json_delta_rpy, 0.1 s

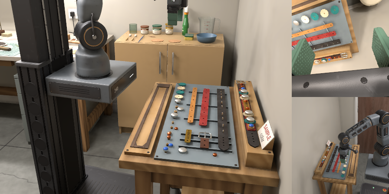R 346 238 289, 0 0 -100, 0 100 0, 94. Base. Camera 653 -1089 528, -29 87 -41, 95 31 -1

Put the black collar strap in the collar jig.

{"arm": {"position": {"x": 7.3, "y": -6.9, "z": -4.0}, "rotation": {"roll": 0.0, "pitch": 0.0, "yaw": 3.5}, "grip": 0.57}}
